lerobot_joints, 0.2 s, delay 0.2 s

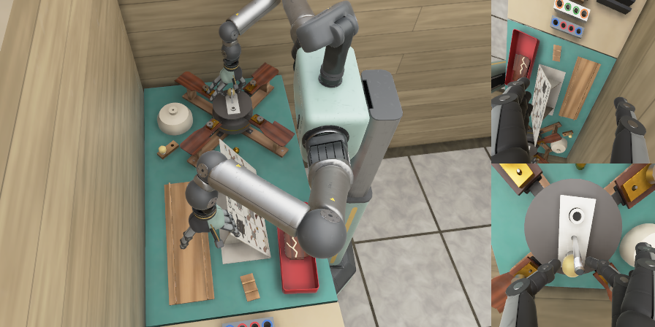R joints 104 85 -122 126 -73 -11 112, 352 -411 172, 4 0 -100, 96 29 3, 37, tips 0 -28 144, 23 95 136, 0 26 146, -23 94 136. L joints 164 59 -147 121 -85 32 -24, 407 381 441, 0 0 -100, 94 35 0, 126, tips 0 76 145, 23 -74 147, 0 -74 147, -23 -74 147. Torso joints 851. Base. Camera 313 895 1565, -1 -56 -83, -100 2 0
{"right_j1.pos": 104.0, "right_j2.pos": 85.2, "right_j3.pos": -122.4, "right_j4.pos": 126.3, "right_j5.pos": -72.6, "right_j6.pos": -11.2, "right_j7.pos": 112.4, "right_grip.pos": 30, "right_thumb_x.pos": 0.0, "right_thumb_y.pos": -28.4, "right_thumb_z.pos": 144.3, "right_index_x.pos": 23.0, "right_index_y.pos": 94.8, "right_index_z.pos": 135.6, "right_middle_x.pos": 0.0, "right_middle_y.pos": 26.5, "right_middle_z.pos": 146.2, "right_ring_x.pos": -23.0, "right_ring_y.pos": 93.7, "right_ring_z.pos": 136.2, "left_j1.pos": 163.8, "left_j2.pos": 58.5, "left_j3.pos": -147.5, "left_j4.pos": 120.7, "left_j5.pos": -84.6, "left_j6.pos": 32.3, "left_j7.pos": -24.1, "left_grip.pos": 100, "left_thumb_x.pos": 0.0, "left_thumb_y.pos": 75.7, "left_thumb_z.pos": 144.9, "left_index_x.pos": 23.0, "left_index_y.pos": -74.0, "left_index_z.pos": 146.6, "left_middle_x.pos": 0.0, "left_middle_y.pos": -74.0, "left_middle_z.pos": 146.6, "left_ring_x.pos": -23.0, "left_ring_y.pos": -74.0, "left_ring_z.pos": 146.6, "t1.pos": 851.1, "forward.pos": 0.0, "left.pos": 0.0, "turn_left.pos": 0.0}

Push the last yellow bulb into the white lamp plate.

{"right_j1.pos": 104.4, "right_j2.pos": 85.5, "right_j3.pos": -121.9, "right_j4.pos": 126.7, "right_j5.pos": -73.5, "right_j6.pos": -10.9, "right_j7.pos": 112.6, "right_grip.pos": 30, "right_thumb_x.pos": 0.0, "right_thumb_y.pos": -29.1, "right_thumb_z.pos": 144.4, "right_index_x.pos": 23.0, "right_index_y.pos": 102.1, "right_index_z.pos": 129.6, "right_middle_x.pos": 0.0, "right_middle_y.pos": 27.3, "right_middle_z.pos": 146.1, "right_ring_x.pos": -23.0, "right_ring_y.pos": 101.8, "right_ring_z.pos": 129.6, "left_j1.pos": 163.8, "left_j2.pos": 58.6, "left_j3.pos": -147.5, "left_j4.pos": 120.7, "left_j5.pos": -84.6, "left_j6.pos": 32.3, "left_j7.pos": -24.1, "left_grip.pos": 100, "left_thumb_x.pos": 0.0, "left_thumb_y.pos": 75.7, "left_thumb_z.pos": 144.9, "left_index_x.pos": 23.0, "left_index_y.pos": -74.0, "left_index_z.pos": 146.6, "left_middle_x.pos": 0.0, "left_middle_y.pos": -74.0, "left_middle_z.pos": 146.6, "left_ring_x.pos": -23.0, "left_ring_y.pos": -74.0, "left_ring_z.pos": 146.6, "t1.pos": 851.1, "forward.pos": 0.1, "left.pos": 0.0, "turn_left.pos": 0.0}
